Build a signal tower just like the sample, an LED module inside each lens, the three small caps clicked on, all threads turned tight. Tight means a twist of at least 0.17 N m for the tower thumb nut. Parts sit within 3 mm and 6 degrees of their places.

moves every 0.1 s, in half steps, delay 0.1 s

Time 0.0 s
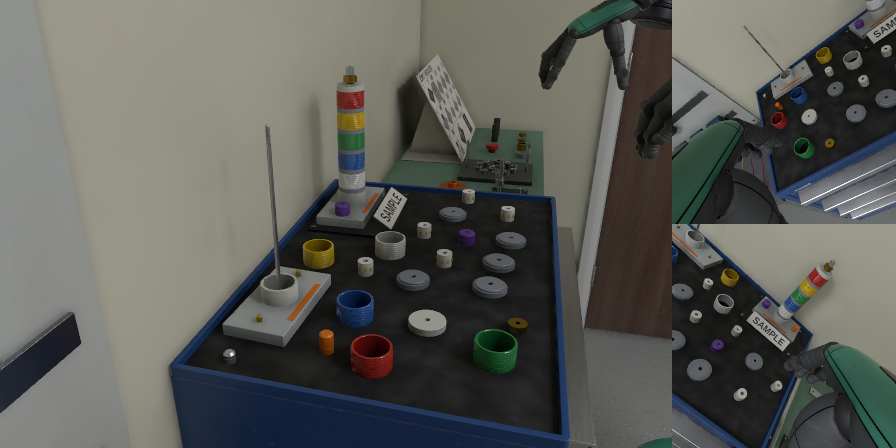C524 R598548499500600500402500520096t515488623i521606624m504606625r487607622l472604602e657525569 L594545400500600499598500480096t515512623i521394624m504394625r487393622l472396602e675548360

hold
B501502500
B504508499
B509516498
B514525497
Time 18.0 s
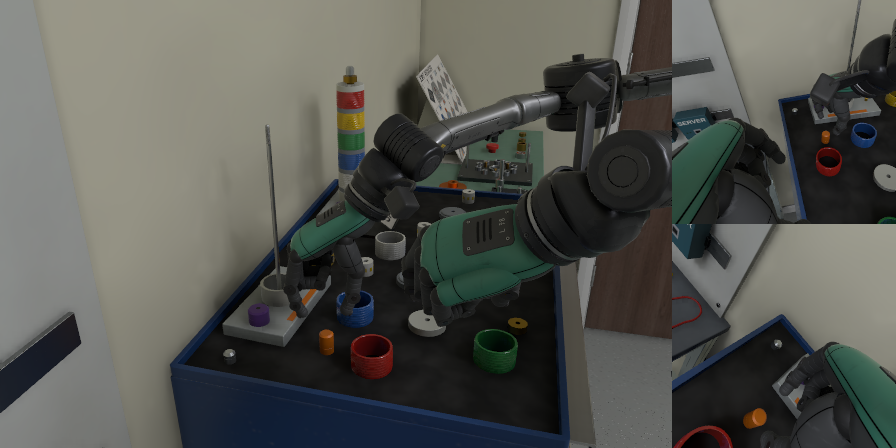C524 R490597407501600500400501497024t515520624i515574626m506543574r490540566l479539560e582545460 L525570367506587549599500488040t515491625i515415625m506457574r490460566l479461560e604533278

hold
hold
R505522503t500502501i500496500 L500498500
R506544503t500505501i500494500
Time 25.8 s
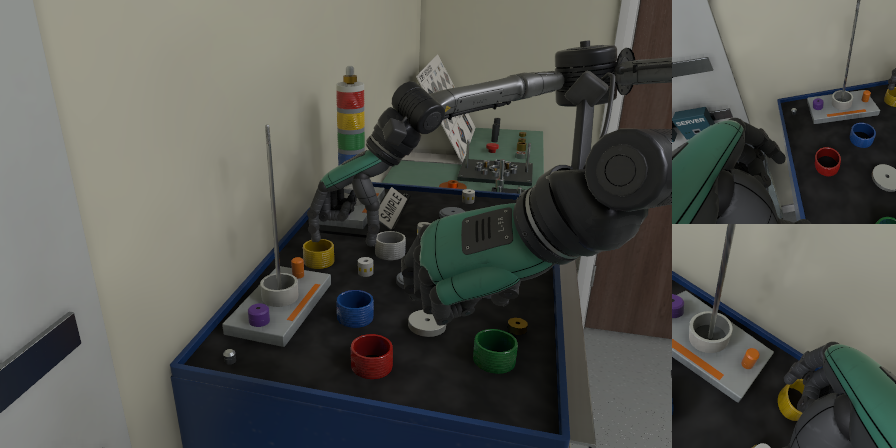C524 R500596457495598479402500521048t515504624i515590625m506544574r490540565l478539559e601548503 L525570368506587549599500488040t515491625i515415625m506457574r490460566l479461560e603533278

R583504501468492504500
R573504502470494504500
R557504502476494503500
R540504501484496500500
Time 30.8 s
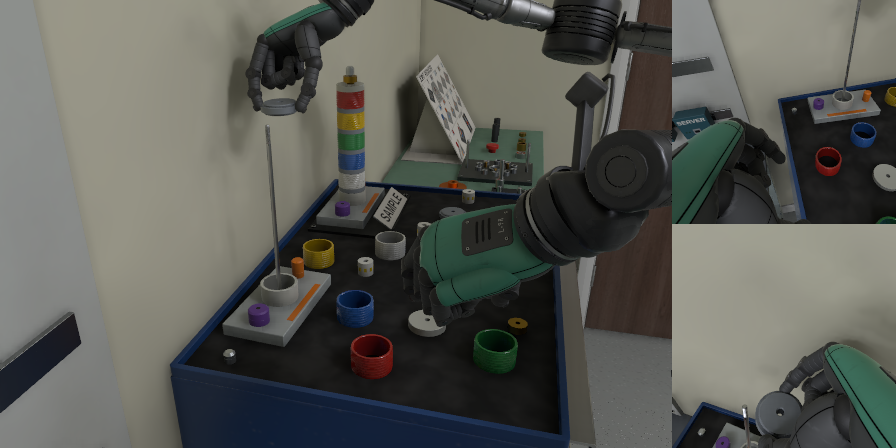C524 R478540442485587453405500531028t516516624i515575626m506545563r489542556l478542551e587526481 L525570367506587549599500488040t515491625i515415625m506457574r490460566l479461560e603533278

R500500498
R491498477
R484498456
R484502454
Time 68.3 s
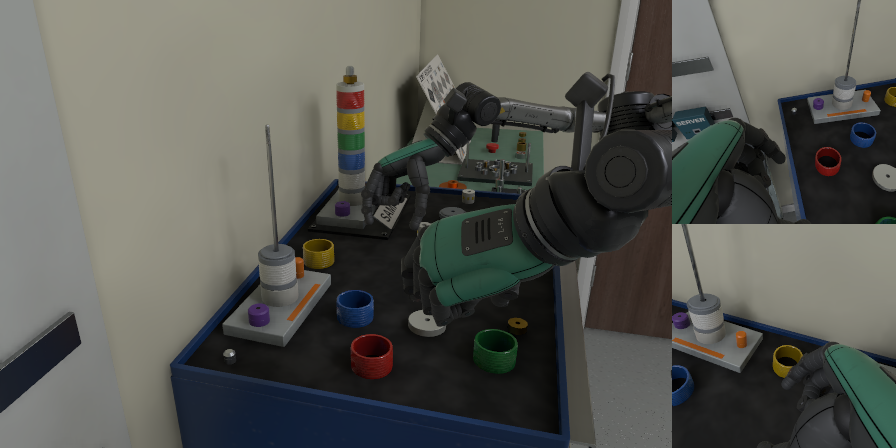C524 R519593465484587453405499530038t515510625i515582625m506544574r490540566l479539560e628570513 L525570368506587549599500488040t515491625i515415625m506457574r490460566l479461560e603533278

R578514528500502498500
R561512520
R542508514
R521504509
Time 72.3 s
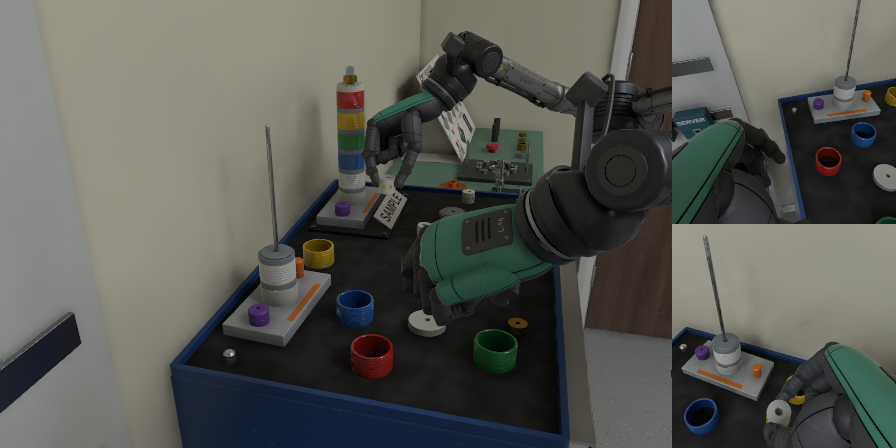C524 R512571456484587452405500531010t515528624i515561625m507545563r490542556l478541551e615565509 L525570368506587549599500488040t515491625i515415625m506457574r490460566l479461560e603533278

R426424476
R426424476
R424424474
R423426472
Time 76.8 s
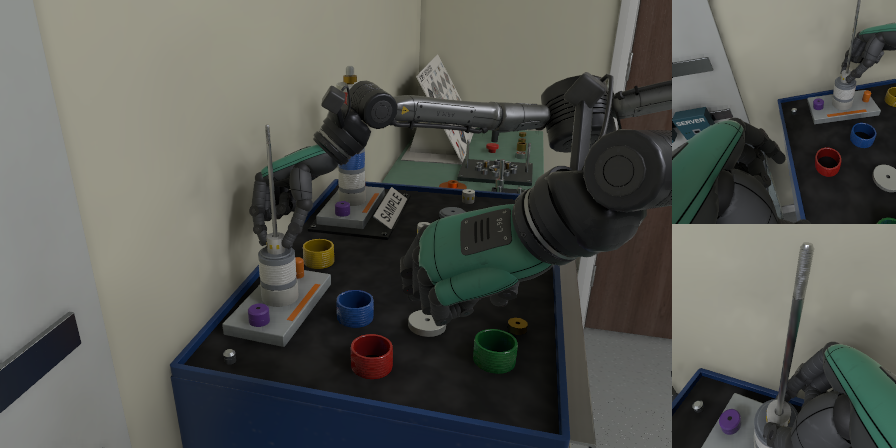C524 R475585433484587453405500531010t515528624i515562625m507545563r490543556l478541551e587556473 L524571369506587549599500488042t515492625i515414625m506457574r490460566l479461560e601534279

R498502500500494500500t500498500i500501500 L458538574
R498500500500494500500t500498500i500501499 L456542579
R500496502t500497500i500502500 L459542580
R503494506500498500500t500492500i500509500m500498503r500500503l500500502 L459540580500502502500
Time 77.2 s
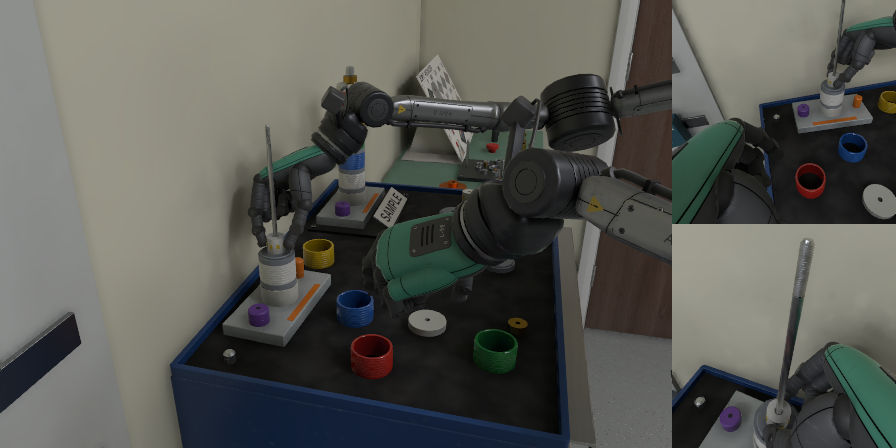C524 R474585433486587452404500527014t515526625i515564626m507545563r490543556l478541551e587556472 L515579384508586550599499486049t515497625i515410625m506457574r490460566l479461560e585543288

R506494515500498500500t500488500i500514500m500499504r500499504l500499503 L458540578
R513492533t500485500i500517500m500499507r500498507l501498506 L458540578
R521492550t500484500i500517500m500499507 L459540580e449528572
R541494561500498500500i500512500m500500506r500501503l500500503 L462538576
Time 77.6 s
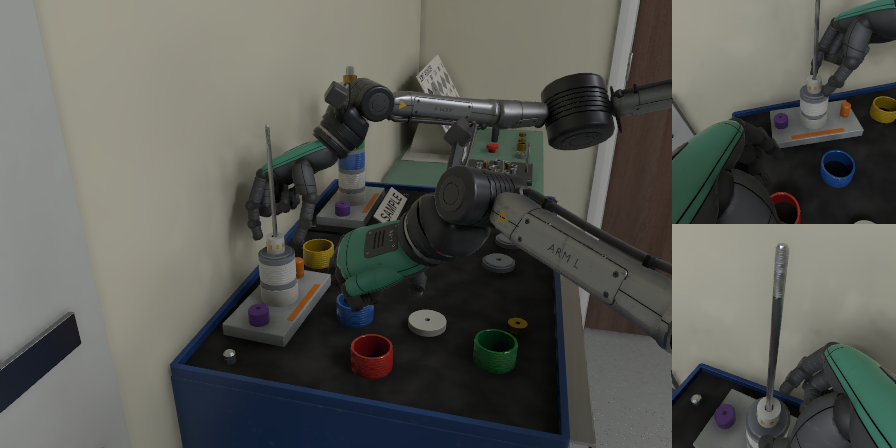C524 R476584438487587452403500526036t515511625i515581626m507544569r490541562l479540556e589557478 L505590403508586550599499485049t515497625i515410625m506457574r490460566l479461560e569554306

R562496566500496500500m500500504r500500502l500500502 L467532565500500502500
R581504558l500500502e561542578 L475524550
R589508544498496500500r500499502 L483518535
R593514534500494498500t500501500 L490508516500500502500
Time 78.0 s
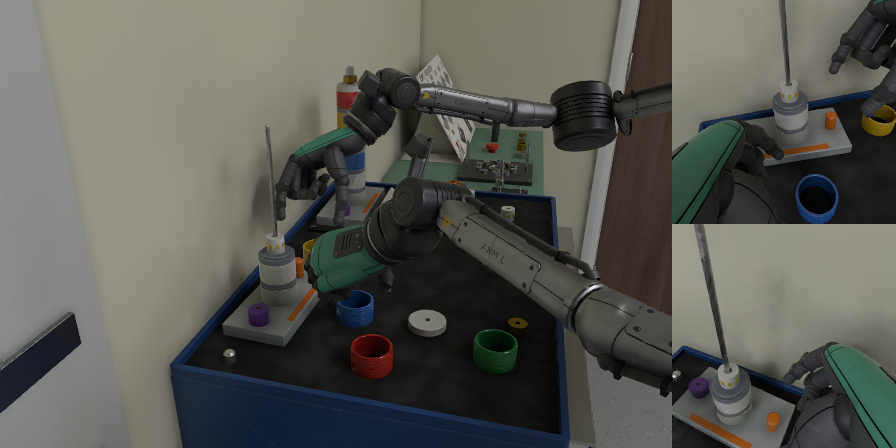C524 R488584450487587452403499525049t515503625i515590626m507543574r490541565l479539559e598563491 L498596416509586550599499484049t515497625i515410625m506457574r490460566l479461560e564557316

R595516529500494498500
R594516525 L500498498500500500500
R594518525498496498500
R594518525500494498500
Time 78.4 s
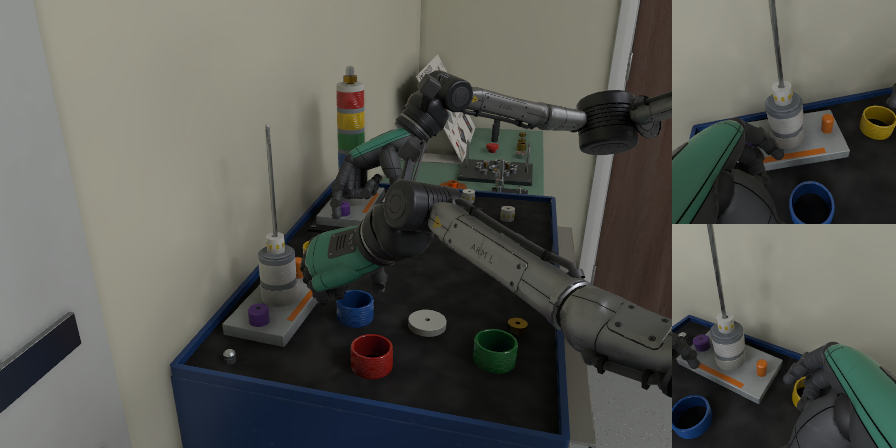C524 R508587457488587452403499522048t515503625i515590626m507543574r490541566l479540559e615569506 L497597418508586550599500484049t515497625i515410625m506457574r490460566l479461560e563558318

R594518525500494498500
R594518523500494498500
R594518521498494498500e592484540
R596520521
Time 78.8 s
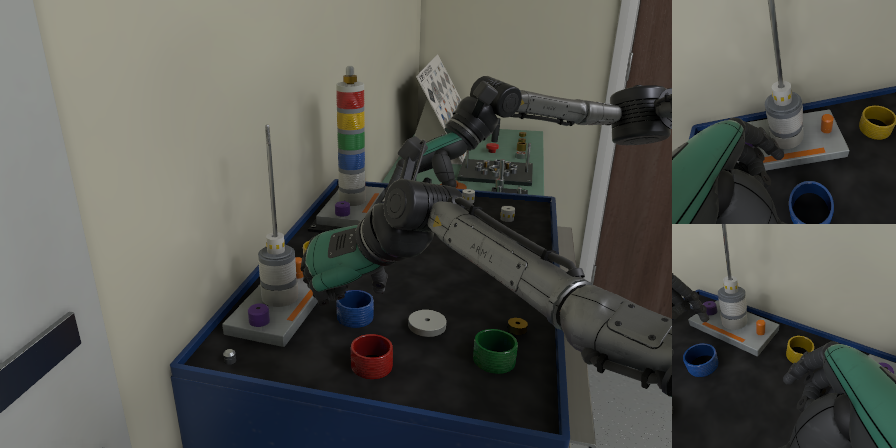C524 R529591462489587452402499519048t515503625i515590626m507543574r490541566l479540559e634568517 L497597418508586550599500484049t515497625i515410625m506457574r490460566l479461560e563558318

R594520523500496498500
R586516523500496498500
R577514518498496498500
R560512512498496498500
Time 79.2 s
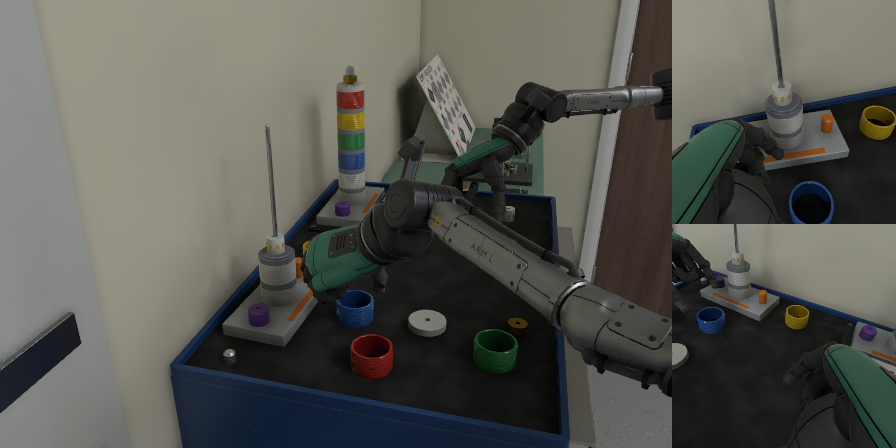C524 R549595467491587451401499517048t515503625i515590626m507543574r490541566l479540559e654558524 L497597418508586550599500484049t515497625i515410625m506457574r490460566l479461560e563558318

R542508508
R521504505
hold
hold
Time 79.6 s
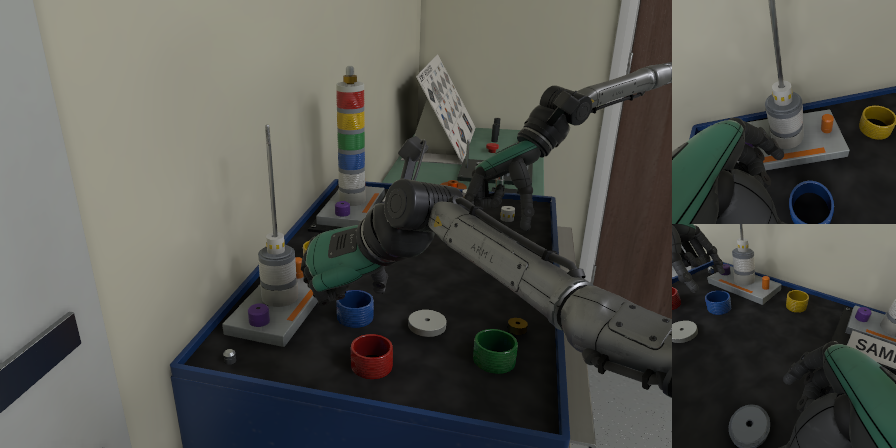C524 R559597469492587451401500515048t515503625i515590626m507543574r490541566l479540559e663547527 L497597418508586550599500484049t515497625i515410625m506457574r490460566l479461560e563558318

hold
hold
L510520513t500498500i500503500
L520538526t500496500i500505500
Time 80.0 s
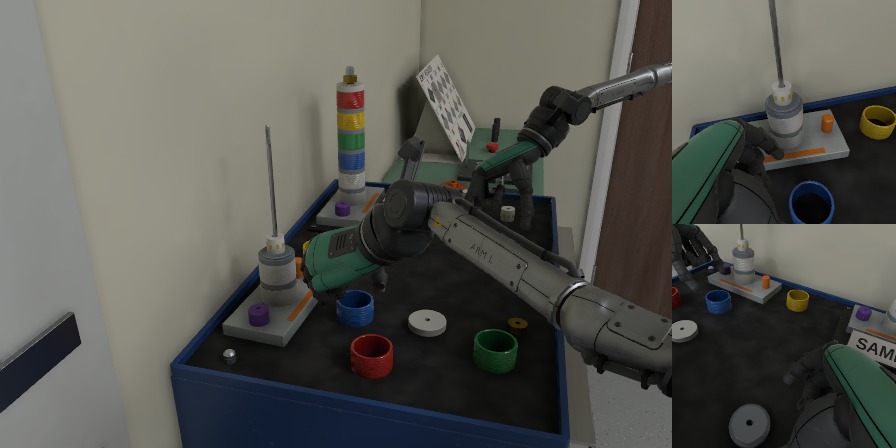C524 R559597469492586450401500515048t515503625i515590626m507543574r490541566l479540559e663547527 L497597418508586550599500484049t515497625i515410625m506457574r490460566l479461560e563558318

L518538526t500496500i500505500
L511528519t500496500i500505500
L505520509t500496500i500505500
L502516502t500496500i500505500
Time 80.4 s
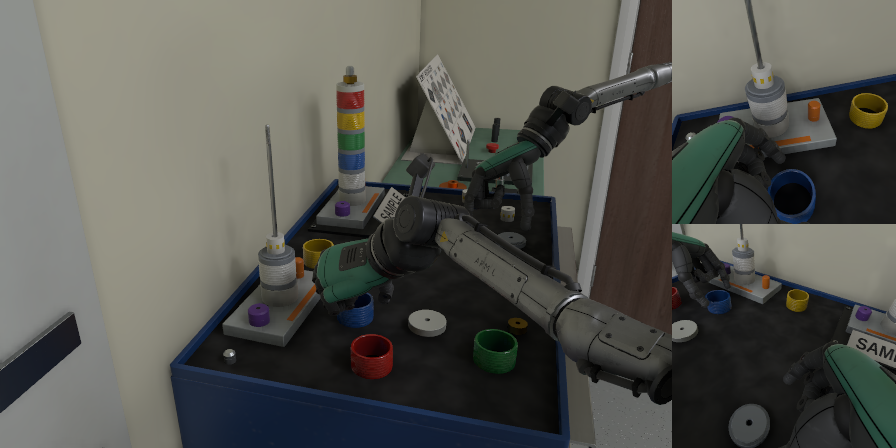C524 R559597469492586450401500515048t515503625i515590626m507543574r490541566l479540559e663547527 L500605422508587549599500484042t515493625i515415625m506457574r490460566l479461560e563562321

Lt500497500i500505500
Lt500497500i500505500
Lt500496500i500505500
Li500505500
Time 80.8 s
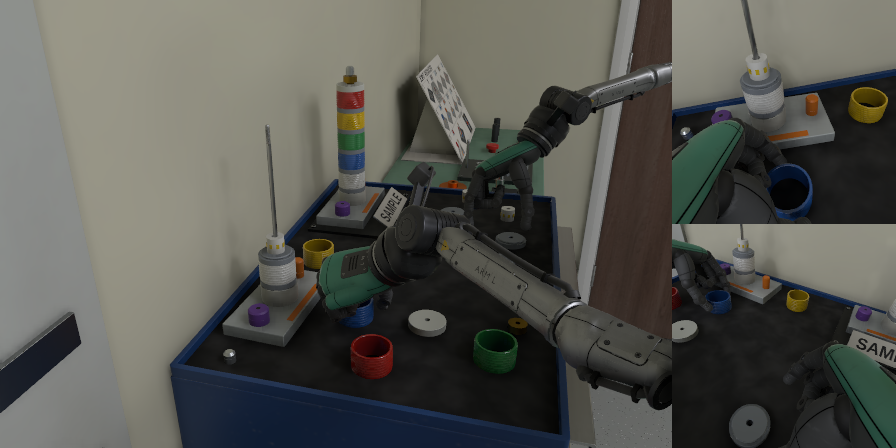C524 R559597469492586450401500515048t515503625i515590626m507543574r490541566l479540559e663547527 L500607423508587549599500484035t515489625i515422625m506457574r490460566l479461560e563563322

Lt500496500i500505500
Lt500501500i500501500
Lt500495499i500505499m500500499r500500499l500500499
Lt501489498i501510498m500500497r500500497l500500497
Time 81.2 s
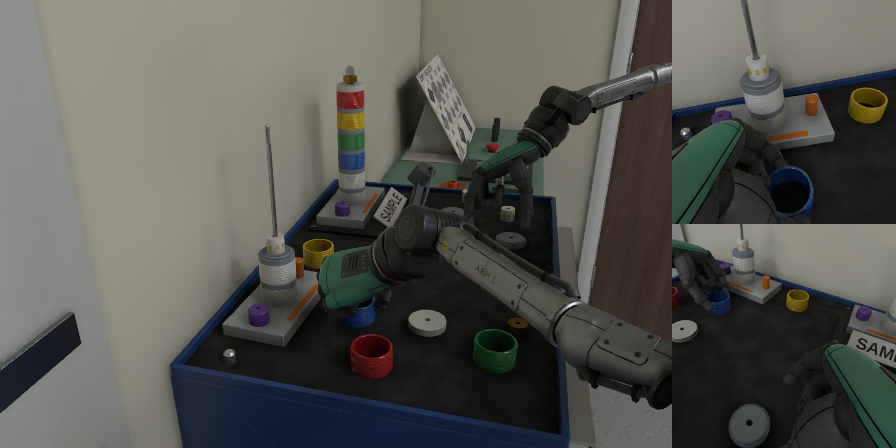C524 R559597469492586450401500515048t515503625i515590626m507543574r490541566l479540559e663547527 L500607423508587549599500484031t515487625i515425626m506457574r490460566l479461560e563563322

Lt501484498i502513497l501500497
Lm500500497r500500497
Lt501485498i502515497m500500497r500500497l501499497
Lm500500497
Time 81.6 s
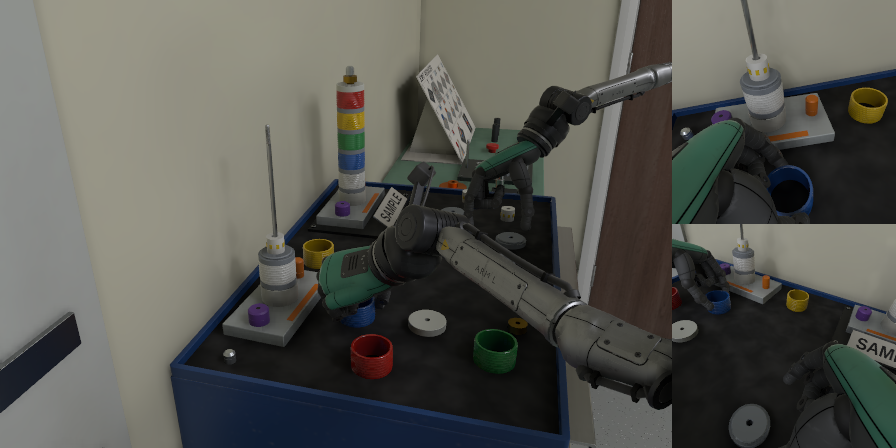C524 R559597469492586450401500515048t515503625i515590626m507543574r490541566l479540559e663547527 L500607423508587549599500484028t515485624i516427625m506457571r490460563l479461557e563563321

Lm500500497r500500497l500500498
Lm500500497r500500497l500500498
L500492500
L500478500m500500497r500499498l500499498
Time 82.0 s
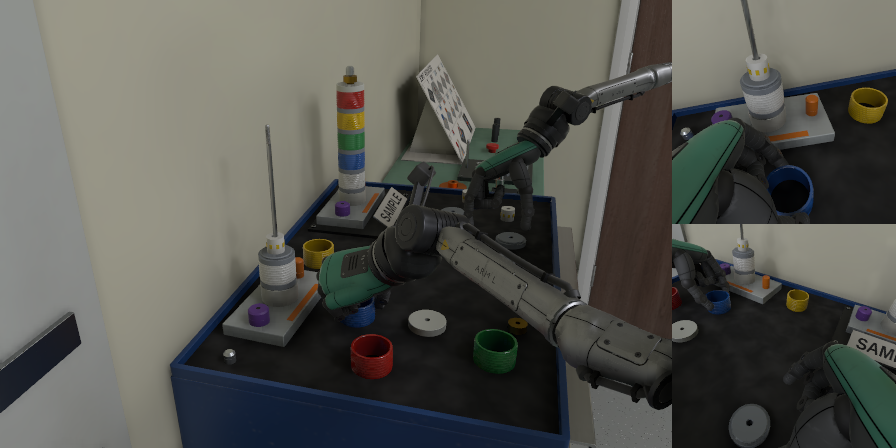C524 R559597469492586450401500515048t515503625i515590626m507543574r490541566l479540559e663547527 L500607423508587549599499484028t515485624i516427625m506456567r490460559l479460553e563563321

L498458498
L492440497
L481426495m500499498r500499499l500499499e488466500
L473416494e484460504
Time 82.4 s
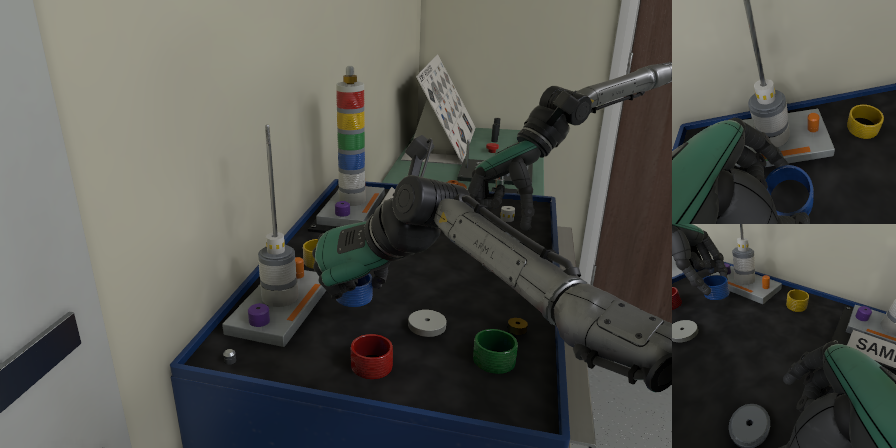C524 R559597469492586450401500515048t515503625i515590626m507543574r490541566l479540559e663547527 L499596422508586550599500484028t515485624i516427625m506456564r490459558l479460552e562560321

L464410491498500500500e483460510
L462410491m500499500r499499499e484462514
L460410489
L458412490
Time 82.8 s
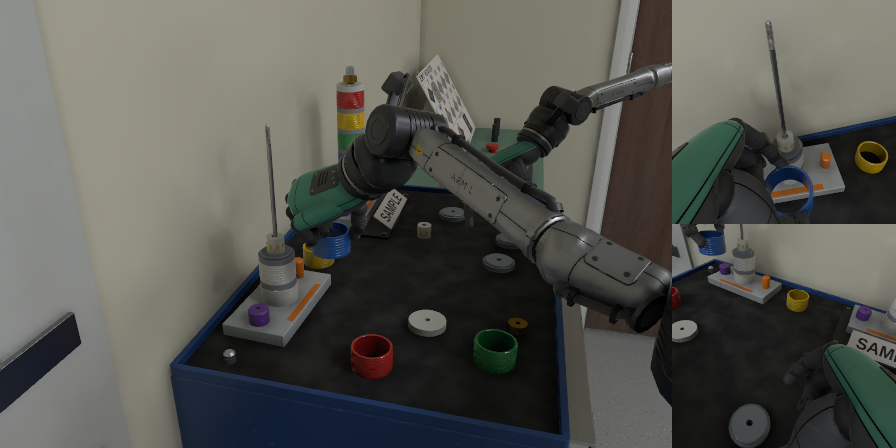C524 R558597469492586450401500515048t515503625i515590626m507543574r490541566l479540559e663547527 L491577420508587549599500484029t515485624i516427625m506455563r490458557l478459551e559551323

L458410490
L458410490
L456412492
L457412494
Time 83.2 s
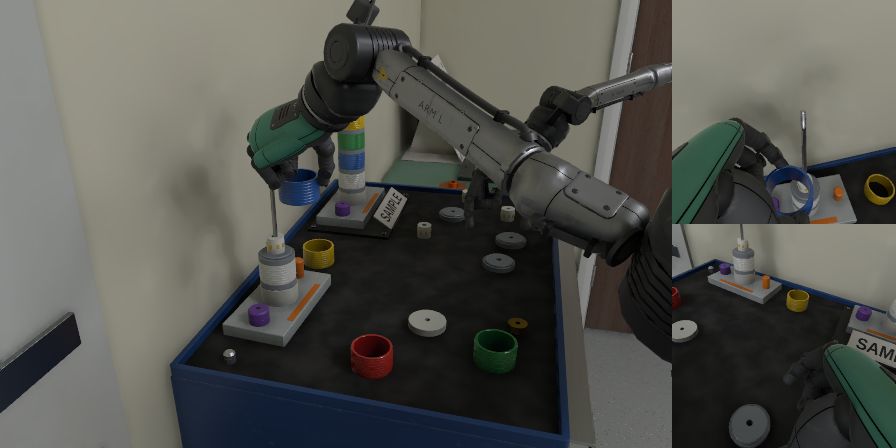C524 R559597469492586450401500515048t515503625i515590626m507543574r490541566l479540559e663547527 L481555418509586550599499484029t515485624i516427625m506455563r490458556l478459551e555541330

L461416497
L464422503
L475442511498498502500e494456543
L489468524e497470535
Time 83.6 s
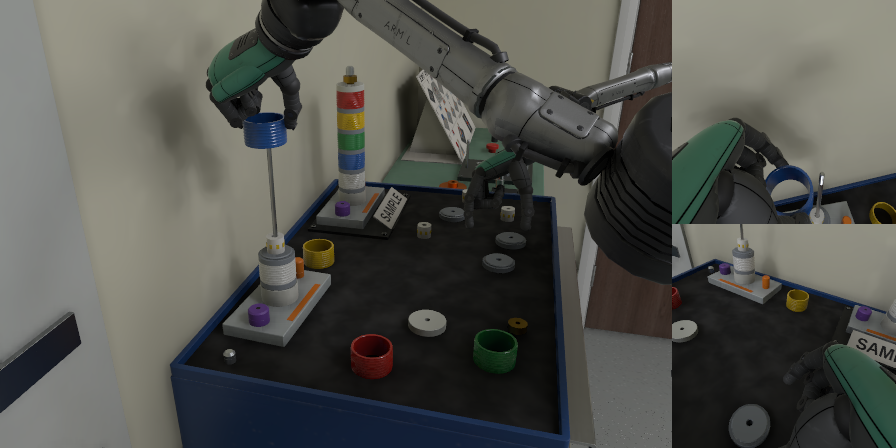C524 R558597469492586450401500515048t515503625i515590626m507543574r490541566l479540559e663547527 L474540418509586550599499484029t515485624i516427625m506455563r490458556l478459551e553534338

L497488525e497486525
Le499496508
hold
L500498498
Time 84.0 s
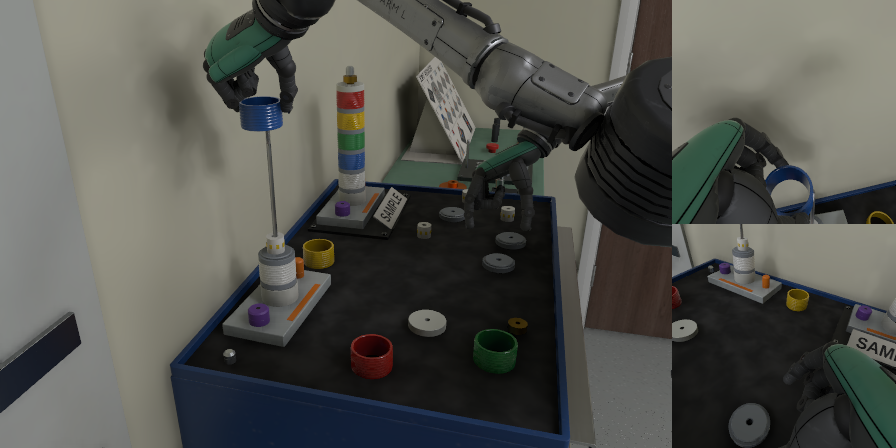C524 R559597470492586450401500515048t515503625i515590626m507543574r490541566l479540559e663547527 L473537422508587549599500484029t515485624i516427625m506455563r490458556l478459551e553530343

hold
R501514490t500503500i500497500 L502502512t501484498i501515497r500499499
R500540468 L504502530
R498552458t500503500i500497500 L503512538
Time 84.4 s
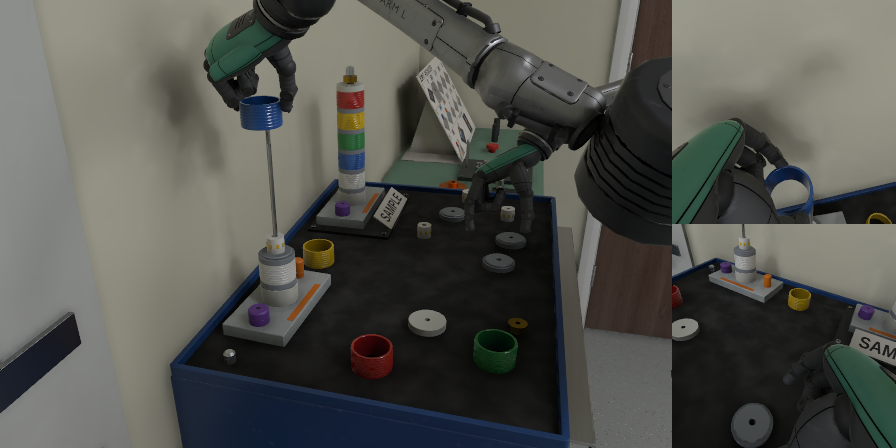C524 R558599468492587450401500515046t515505625i515588626m507543574r490541566l479540559e663548527 L473537423508587549599500484029t515485624i515427625m506455563r490457556l478459551e553529344

R497548466t500503500i500497500 L502528532
R497536480t500503500i500497500 L502550518
R499520490t500503500i500497500 L501566506
R502510498t500503500i500497500 L500574498
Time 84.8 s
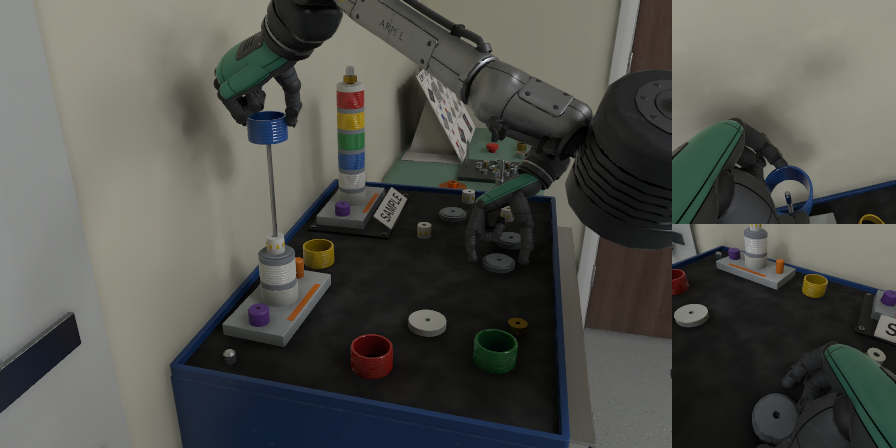C524 R558609461493586450401500515040t515509625i515584626m507543574r490541566l479540559e659559524 L474548429508587549599500485029t515484624i515427625m506455563r490457556l478459551e552534346

R502504500t500503500i500496500 L502576500502500500500
Rt500503500 L502578500
R500500500t500503500i500496500 L500578500e504532485
Rt500503500i500495500 L500578502
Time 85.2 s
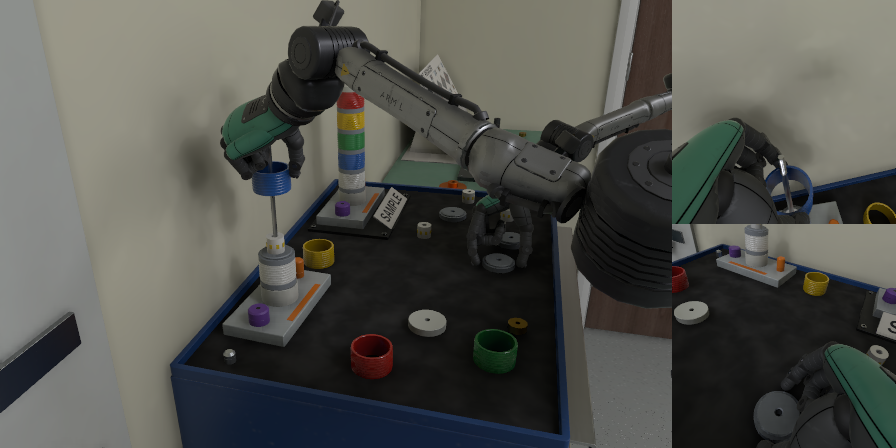C524 R558610461492586450401500515035t515512625i515581626m507543574r490541566l479540559e660559524 L474563429508587549599500485029t515484624i515427625m506455563r490457556l478459551e553541344

Rt500503500 L500578500
Rt500504500i500494500 L502570500
Rt500504500i500494500 L502552500
Rt500500499i500498499 L500532500
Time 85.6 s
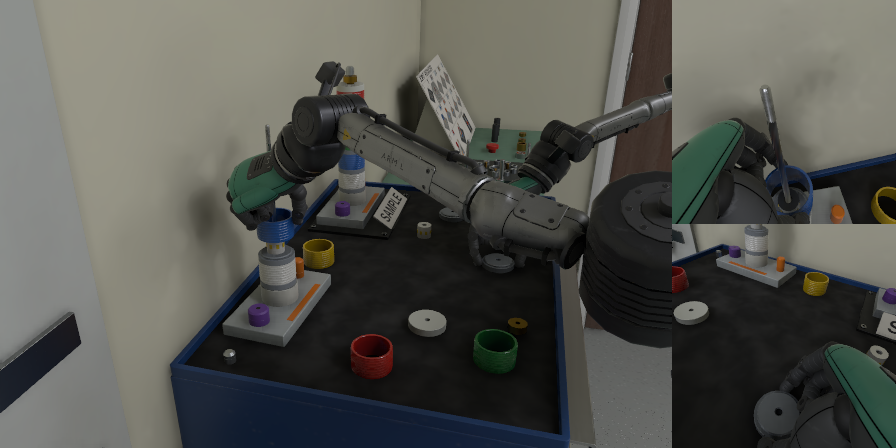C524 R558610461492586450401500515030t515514625i515576626m507543574r490541566l479540559e660559524 L474579429508587549599500485029t515484624i515427625m506455563r490457556l478459551e554548342

Rt500506499i500493498m500500499r500500499
Rt501513498i501487497m500500497r500500497l500500497 L500502500
Rt501517497i502484497
Rt501517498m500500497r500500497l501500497
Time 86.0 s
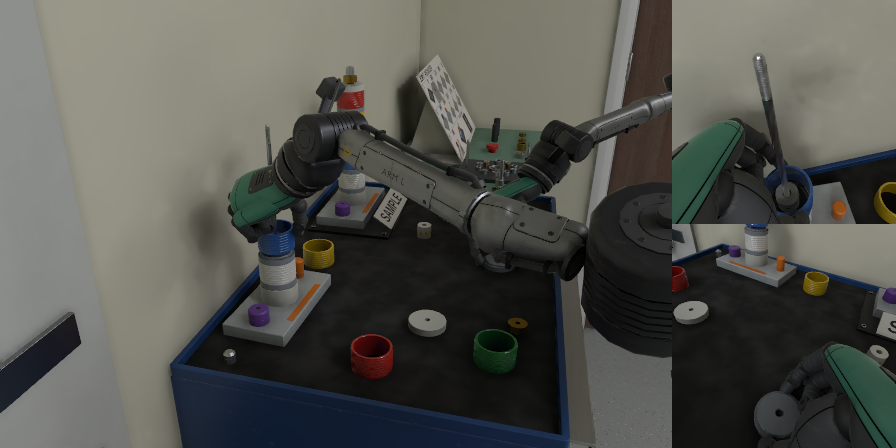C524 R558610461492587450401500515029t515515624i515574625m507543572r490541564l479540558e660559524 L474582429508587549599500485029t515484624i515427625m506455563r490457556l478459551e554550342

Rm500500497r500500497l501501498 L500502498
Rm500500497l501501498 L499506496
Ri501484497m500500497r500500497l500500498 L499510496
L500512498
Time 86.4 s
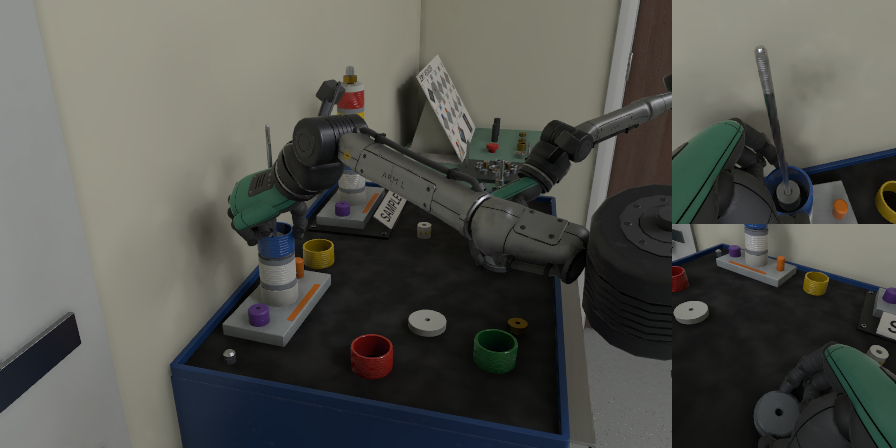C524 R558610461493587450401500515028t516516624i516574625m507543568r491541561l479540555e660559524 L473583429507587549599500485029t515484624i515427625m506455563r490457556l478459551e554551342

Rm500500497r499501497l500500498 L500510498
L502506500t500484498i502516497
Rm500500497l500501498 L502504500500502498500
hold
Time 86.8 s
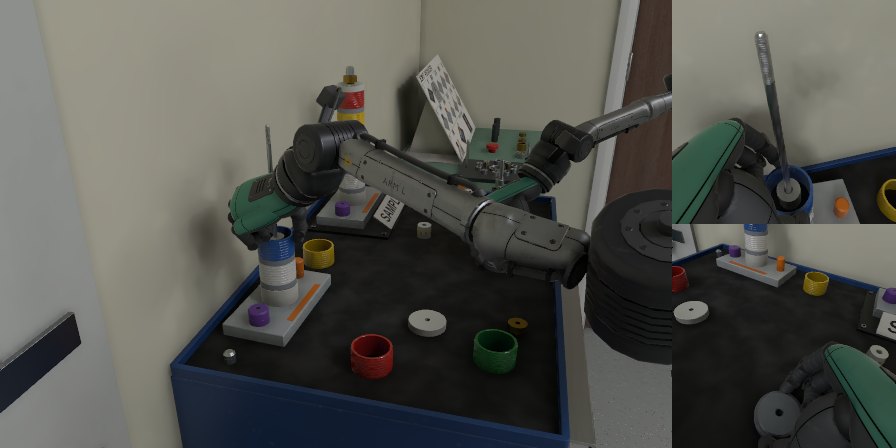C524 R558610461492587450401500515028t516516624i515574625m507543565r490541558l479540552e660559524 L473584429507587550599500485029t516484624i515426625m506455563r490457556l478459551e555551342

Rm500501498r500501499l500501499
hold
R500492500 Lt500492499i501508499
R500476500 L500504500500502500500t500499500i500500501
R490456499 L500504500500506500500t500501500i500499500
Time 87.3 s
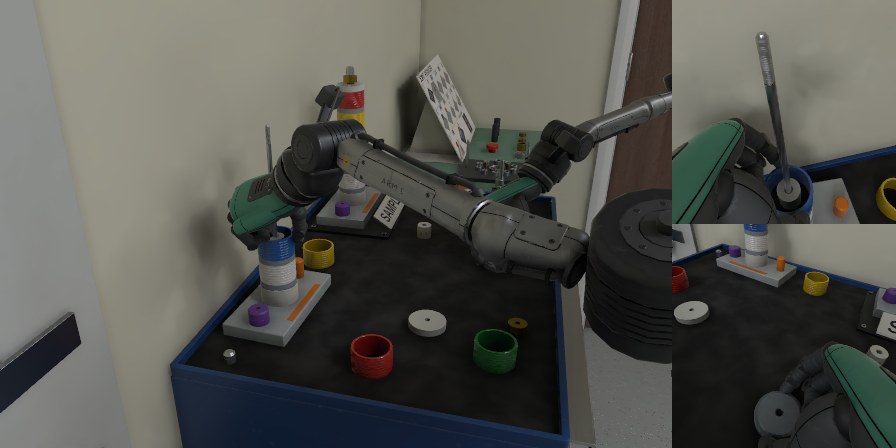C524 R558608461492586450401500515029t516516624i515574625m507544563r490542557l478542551e660558524 L473584429508586550599500484029t516485624i515426625m506455563r490457556l478459551e554551342

R473440496 L500504500500506500500t500502500i500499500
R453430492500502500500 L500502500500506500500t500502500i500499499
R434426489500504500500 L500500500500506500500t500503500i500498500
R424424488500506500500 L497498496t500507500i500491500m500501504r500501504l500500502
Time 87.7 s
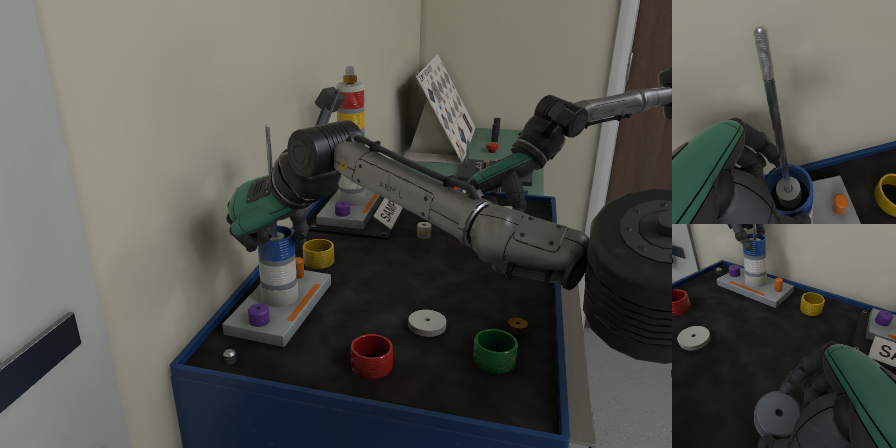C524 R552597460492586450401500516029t516516624i515574625m507544563r490542557l478542551e654560524 L474584429510587549598500480032t516487625i515424625m506455563r490457556l478459551e555552342

R419426487502506502500 L496496488t499511500i500486500m500502507l500501503
R417430485502506502500 L496492470t499508500i500489500m500502508r500503504l501502506
R415432485500506500500 L495490450500502500500t499504500m500500506r500501505
R415430485500506500500 L509492436500506500500m500500504r500501505l500500503e508498442
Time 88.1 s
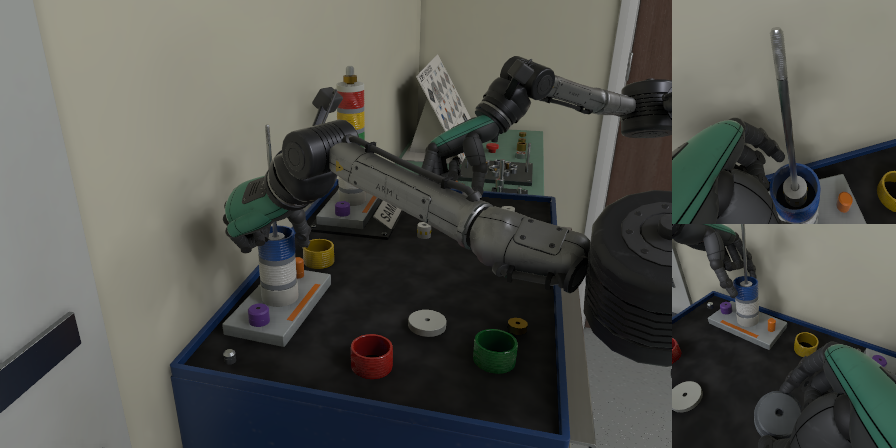C524 R535581458490587451402500520029t516516624i515574625m507544563r490542557l478542551e634567518 L473584426511587549598500479047t515496625i515411625m506457570r490459560l478460555e555552340

R413432484500506502500 L538500424500508498500r500499503l500500502e521504414
R413432484500506502500 L567508428500510498500r500500502l500500502e533512401
R415432485500506502500 L587514444500512500500m500500501r500500502e539512404
R415434485500506502500 L599522458500514500500e544510411
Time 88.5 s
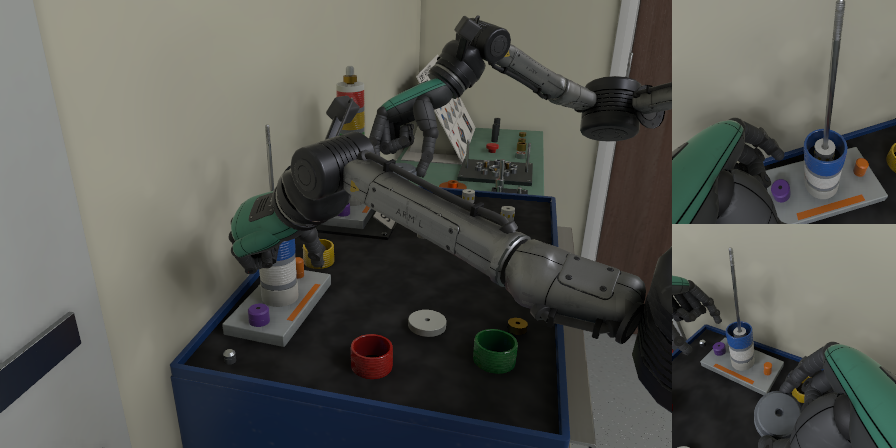C524 R516566454489586451403500523029t516516624i515574625m507544563r490542557l478542551e613563509 L480583411513587548596500474049t515497625i515410625m506457574r490459565l478461559e559553324

R415434485500508502500t500517497m500501500r500501499 L603524468500514498500
R413434486502508502500 L603524472502514498500
R413434484502506502500 L605524471502514498500
R416438479500506502500 L605524471500514498500
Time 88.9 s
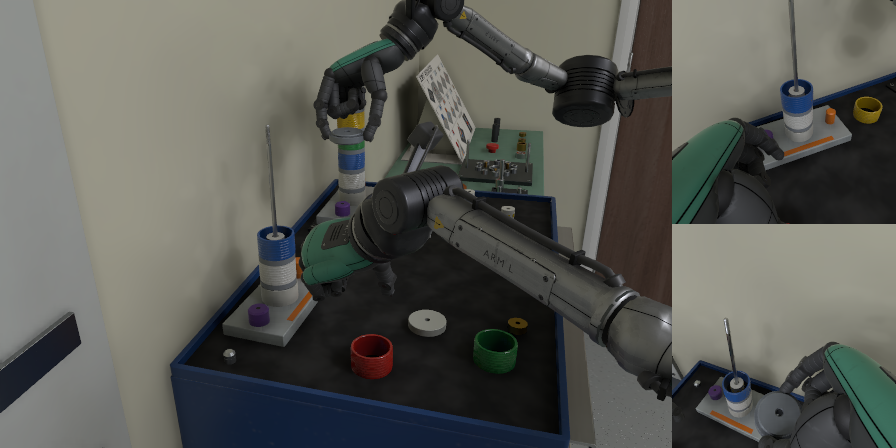C524 R495550450487587452404501527029t515516624i515574625m507545563r490543556l478542551e593547493 L505589402517587547593501464049t515497625i515410625m506457574r490460566l478461559e572554302

R424446478500508502500 L605524473500514498500
R440462476 L600524476500512498500
R460480473501504504500 L592522477500512498500
R477494479 L576518483502510498500
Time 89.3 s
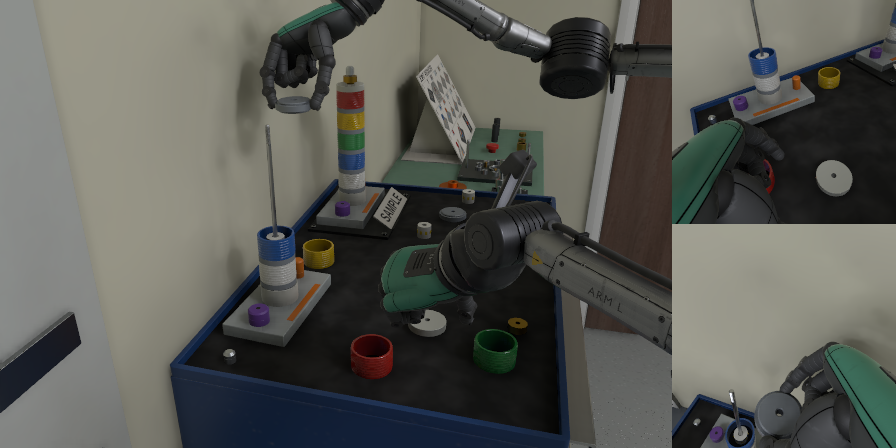C524 R480540444486587453405501530029t515516624i515574625m507545563r490543556l478542551e585534478 L527595396522587544590500456049t515497625i515410625m506457574r490460566l478461559e583551291

R491500491 L559514488502508498500
L537508493
hold
hold
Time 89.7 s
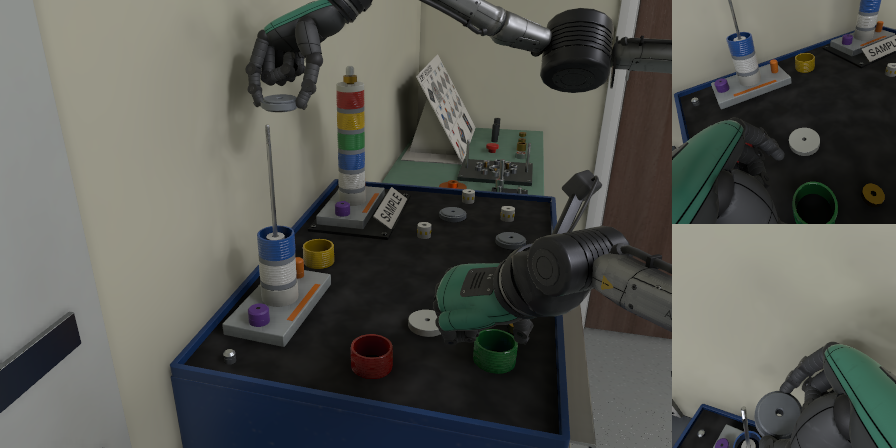C524 R478539442484587453405500531029t515516624i515574625m507545563r490543556l478542551e585534477 L538597394524587544588500452049t515497625i515410625m506457574r490460566l478461559e588548287

R498500500500502500500
hold
hold
hold
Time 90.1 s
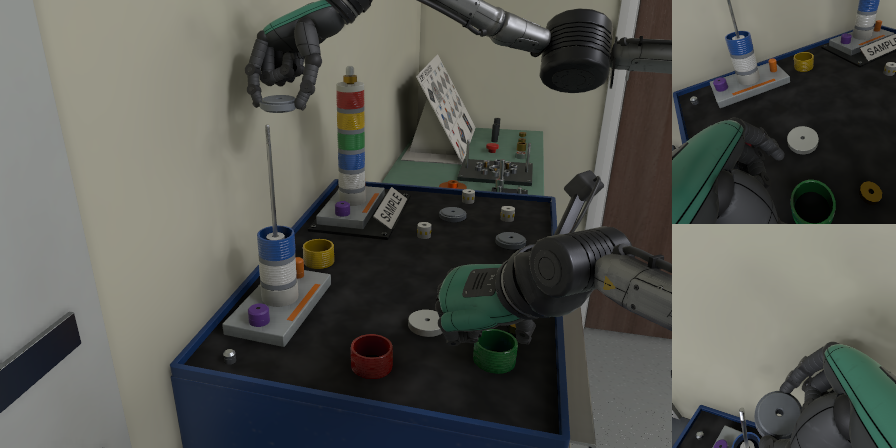C524 R478540442484587453405500532029t515516624i515574625m507545563r490543556l478542551e585534476 L538597394524586544588500452049t515497625i515410625m506457574r490460566l478461559e588548287

R495502476
R488504455
R485506452
R489508465
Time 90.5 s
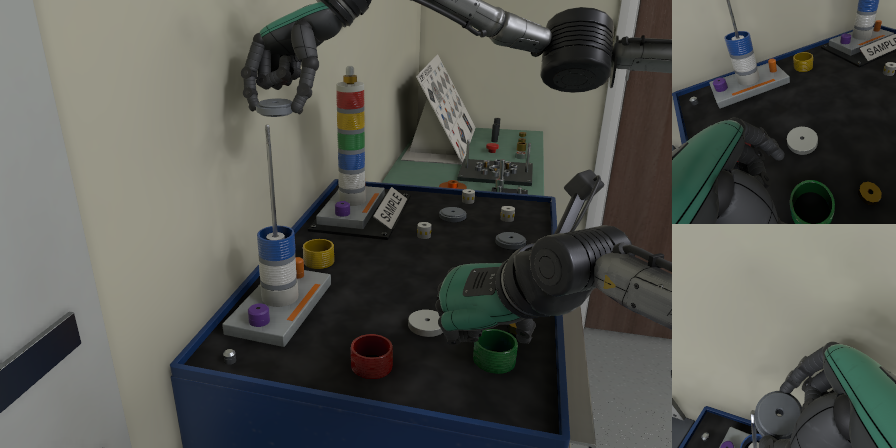C524 R477540438484587453405500532029t515516624i515574625m507545563r490543556l478542551e584533473 L538597394524587544587500452049t515497625i515410625m506457574r490460566l478461559e588549287

R495508480
R499506492
R500510500
R500514500
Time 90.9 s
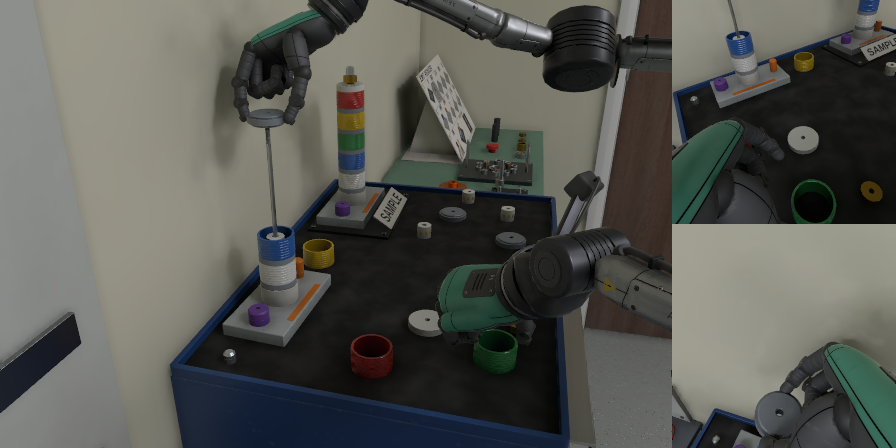C524 R475542432484587453405500532029t515516624i515574625m507545563r490543556l478542551e583532469 L538597394525586544587500452049t515497625i515410625m506457574r490460566l478461559e588549287

R500510500
hold
hold
hold
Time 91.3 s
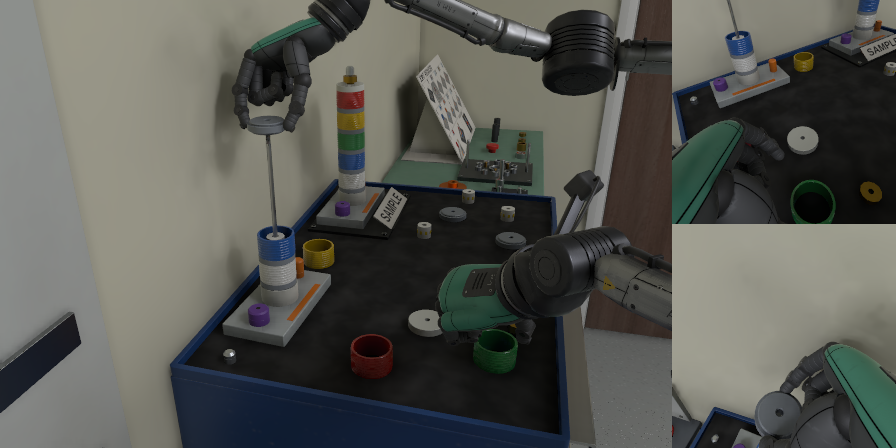C524 R475544432484587453405500532029t515516624i515574625m507545563r490543556l478542551e583533470 L538597394525586544587500452049t515497625i515410625m506457574r490460566l478461559e588549287

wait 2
R500520500
R500542500
R500560500e506544511
R500572500e508550511
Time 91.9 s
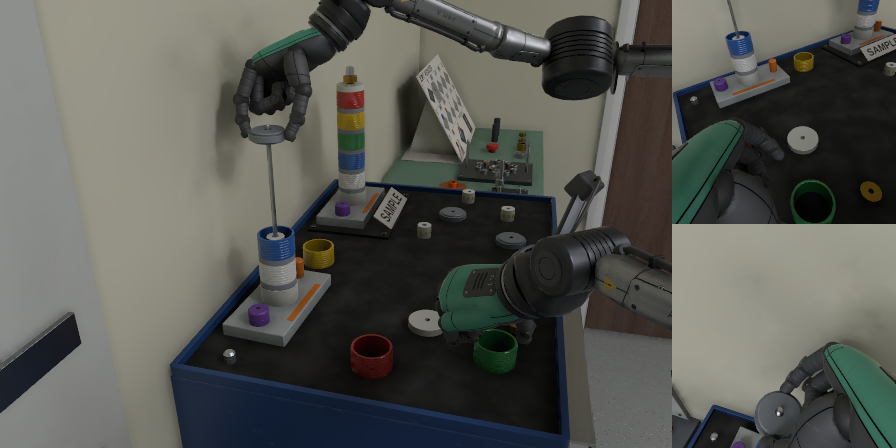C524 R475550432484587453405499532029t515516624i515574625m507545563r490543556l478542551e583539471 L538597394525586544587500452049t515497625i515410625m506457574r490460566l478461559e588548287

R500578502498500500500e508550511
R502578502e510548513
R502576500e509542507
R500576500e508538503
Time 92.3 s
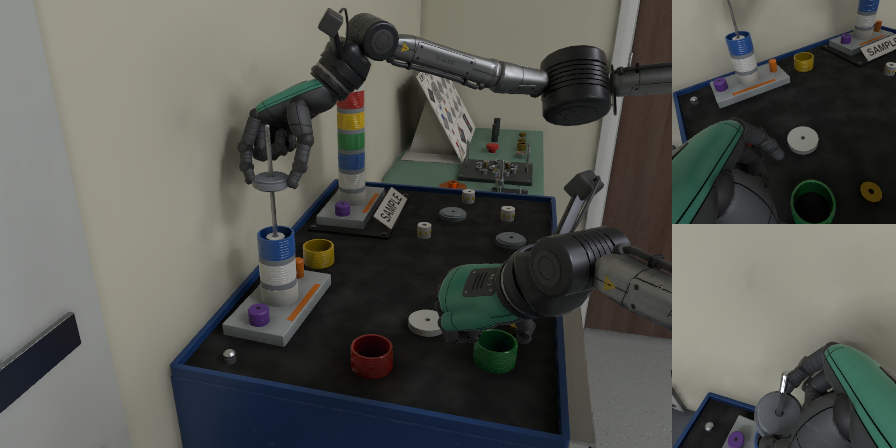C524 R475565433484586452405500532029t515516624i515574625m507545563r490543556l478542551e585547473 L538597394525586544587500452049t515497625i515410625m506457574r490460566l478461559e588548287

R500560502e506530501
R502544502t502516497
R500526500
R500516500
